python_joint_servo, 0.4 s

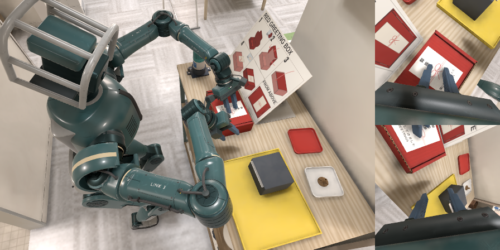R joints 113 37 -106 127 -116 85 14, 461 -131 129, 63 -11 -77, 76 -15 64, 50. L joints 98 28 -100 90 -81 56 -5, 533 14 78, 20 -43 -88, -91 -41 -1, 27. Torso joints 338. Base. Camera 217 -519 878, 12 53 -84, 97 -25 -2
right.servo_j([1.969, 0.642, -1.853, 2.214, -2.024, 1.475, 0.238])
right.gripper.move(0.050)
left.servo_j([1.712, 0.484, -1.739, 1.571, -1.409, 0.980, -0.092])
left.gripper.move(0.027)
torso.move(0.338)
base.move(0.000, 0.000, 0.000)

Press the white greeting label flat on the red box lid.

left.servo_j([1.744, 0.523, -1.742, 1.689, -1.431, 0.987, -0.001])
